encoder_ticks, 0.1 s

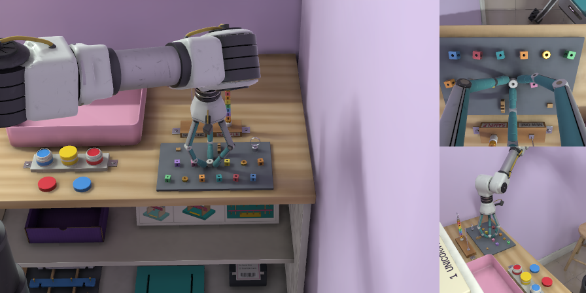R joints 79 27 -121 88 79 -54 -32, 571 -133 21, 0 0 -100, -15 99 0, 18, tips 0 -14 199, 14 8 199, -13 8 199. Torso joints 501. Base. Camera -436 -1002 1231, 58 48 -66, 63 -78 -2
2948,2358,673,3046,2952,1431,1686,18,0,-14,199,14,8,199,-13,8,199,501,0,0,2048

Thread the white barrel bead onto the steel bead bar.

2947,2358,673,3045,2953,1431,1684,14,0,-14,199,13,7,199,-12,7,199,501,0,0,2048
